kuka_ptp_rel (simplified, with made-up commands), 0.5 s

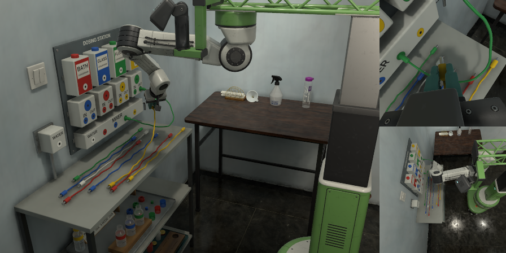R joints -21 99 122 107 -39 -32 -77, 818 -250 182, 47 -47 -74, -71 -71 0, 14. Torso joints 532. Base. Camera -59 1290 842, 37 -84 -40, -92 -40 -2

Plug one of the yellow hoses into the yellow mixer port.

PTP_REL {A1 7.95, A2 -4.84, A3 -5.34, A4 -8.83, A5 -3.24, A6 -17.48, A7 -10.31}
GRIP(0.4)
SET_torso({t1 8.1})
